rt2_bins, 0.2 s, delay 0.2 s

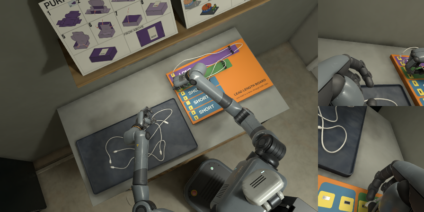R 636 -311 39, 1 0 -100, 72 69 1, 0, tips 14 34 107, 24 50 109, 6 45 64, -14 43 56. L 633 -62 118, -40 -66 -64, -91 39 17, 9, tips 17 -28 107, 26 -64 109, 6 -44 75, -13 -40 66. Base. Camera 325 154 1508, 22 -19 -96, -78 -62 -5

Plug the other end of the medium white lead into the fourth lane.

0 128 128 128 128 128 128 254 128 128 128 128 128 128 128 128 128 128 128 128 128 128 128 128 128 128 229 128 128 128 128 128 128 128 128 128 128 128 128 128 128 128
